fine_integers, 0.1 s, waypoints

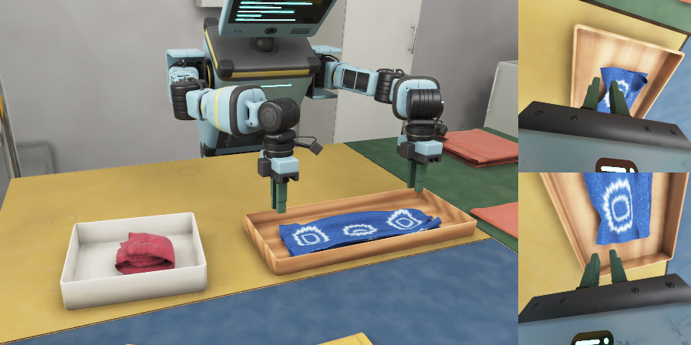R 710 -172 77, 11 0 -99, 99 1 11, 18. L 712 203 79, 11 0 -99, 99 0 11, 18. Base. Camera 1536 -532 546, -86 32 -40, 34 94 2
70983,-17180,7723,21480,21759,1137,1801,71205,20254,7874,21644,21705,1193,1801,0,0,0

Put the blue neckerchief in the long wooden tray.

70992,-17191,8917,21459,21749,1168,1801,71235,20238,9088,21657,21721,1199,1800,-22,-45,-5
